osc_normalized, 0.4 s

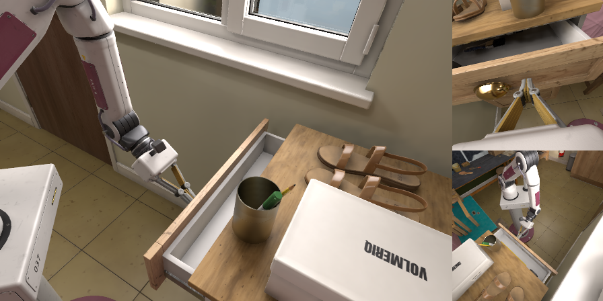R 478 65 46, 57 -58 -58, -71 -71 0, 0. Camera 398 -390 626, 24 72 -65, 96 -26 7

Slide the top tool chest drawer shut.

[0.291, -0.292, 0.005, 0.000, 0.000, 0.000, 1.00]
